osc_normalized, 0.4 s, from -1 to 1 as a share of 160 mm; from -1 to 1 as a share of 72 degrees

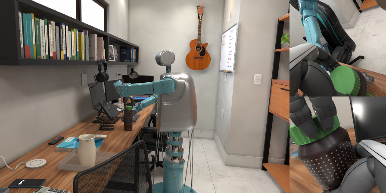R 414 -137 850, -23 85 -47, 97 26 0, 70, tips 16 9 124, 21 99 126, 4 88 125. L 415 -148 963, 0 0 -100, 55 84 0, 58, tips 16 -9 125, 21 -81 125, 4 -81 125. Camera -15 1672 1344, 16 -98 -15, -99 -16 2

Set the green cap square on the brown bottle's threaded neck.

[0.000, 0.000, 0.000, 0.000, 0.000, 0.000, -0.14, 0.000, 0.000, 0.000, 0.000, 0.000, 0.000, 0.000, 0.000, 0.000, -0.002, 0.005, 0.004, -0.006, 0.004, -0.172, -0.24, -0.019, 0.238, 0.045, 0.003, -0.168, 0.029, -0.002, -0.081, 0.014]
